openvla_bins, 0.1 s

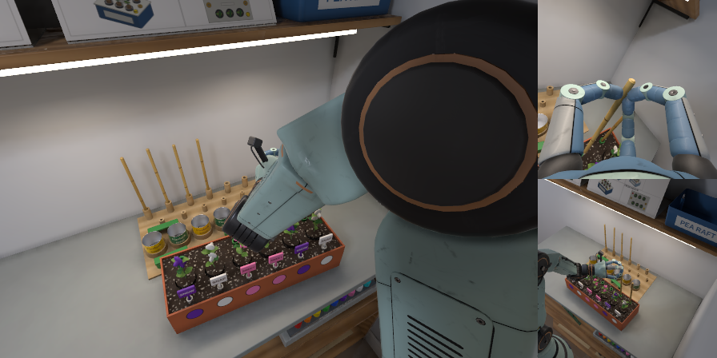R 50 -65 627, 32 -56 76, 95 21 -25, 5, tips 0 -15 133, 7 5 133, -6 5 133. Base. Camera 1574, 0 -77 -63

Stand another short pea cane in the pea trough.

128 130 129 129 127 129 0 128 128 128 128 128 128 128 128 128 128 128 128
